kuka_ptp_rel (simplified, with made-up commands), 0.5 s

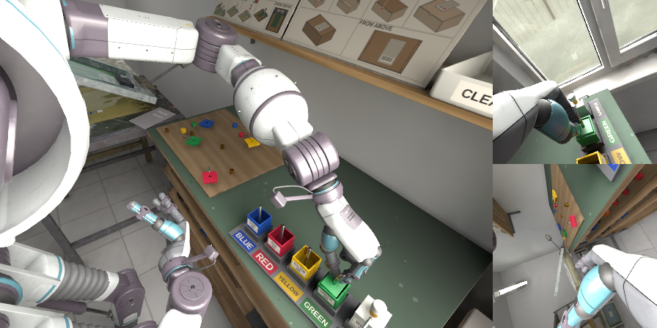R joints -6 45 -32 128 120 -39 37, 225 25 907, -29 82 50, 51 57 -64, 119, tips 21 -14 152, 30 130 154, 6 130 155. L joints 100 4 -104 100 55 -38 34, 493 -358 890, -2 -11 -99, -22 97 -11, 0, tips 22 -49 152, 25 -63 154, 9 -56 79. Torso joints 493. Base. Camera 171 -463 1395, 45 63 -63, 83 -56 3

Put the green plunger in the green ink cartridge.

R: PTP_REL {A1 0.07, A2 -0.02, A3 -0.04, A4 -0.02, A5 -0.04, A6 0.02, A7 0.08}
L: PTP_REL {A1 -0.63, A2 0.19, A3 0.00, A4 -0.14, A5 -0.98, A6 0.42, A7 0.09}
L: GRIP(0.2)
L: SET_thumb({thumb_x -0.5, thumb_y -1.9, thumb_z -1.0})
L: SET_index({index_x -0.1, index_y 1.0, index_z -0.5})
